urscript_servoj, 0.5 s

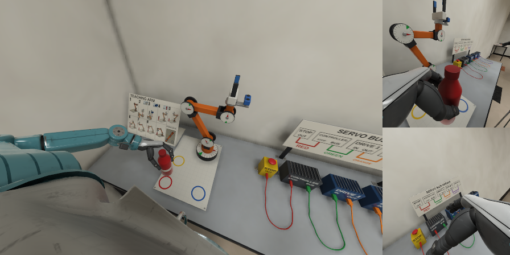R joints -41 15 34 141 54 -40 48, 323 -333 322, 61 62 -49, 73 -68 4, 96, tips 15 -12 123, 21 106 124, 4 106 125. L joints -45 70 14 114 125 -37 -25, 278 293 237, -21 -68 -70, -96 29 0, 46, tips 15 -16 124, 21 -76 125, 4 -77 125. Torso joints 495. Base. Head 32 44. Camera 91 43 735, 61 38 -70, 53 -85 0
servoj([-0.7092, 0.2558, 0.5916, 2.4637, 0.9346, -0.6936, 0.8448]) # right
rq_move(0) # right
set_thumb([0.015, -0.012, 0.123]) # right
set_index([0.021, 0.106, 0.124]) # right
set_middle([0.004, 0.106, 0.125]) # right
servoj([-0.7767, 1.2228, 0.2362, 1.9888, 2.1870, -0.6451, -0.4354]) # left
rq_move(133) # left
set_thumb([0.015, -0.016, 0.124]) # left
set_index([0.021, -0.076, 0.125]) # left
set_middle([0.004, -0.077, 0.125]) # left
set_torso([0.495])
set_base([0.000, 0.000, 0.0000])
set_head([0.5564, 0.7747])

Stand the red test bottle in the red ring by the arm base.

servoj([-0.9065, 1.1351, 0.3991, 1.9710, 2.1765, -0.6777, -0.4456]) # left
rq_move(172) # left
set_thumb([0.020, -0.054, 0.112]) # left
set_index([0.020, -0.050, 0.118]) # left
set_middle([0.004, -0.063, 0.121]) # left
set_base([0.000, 0.000, 0.0001])
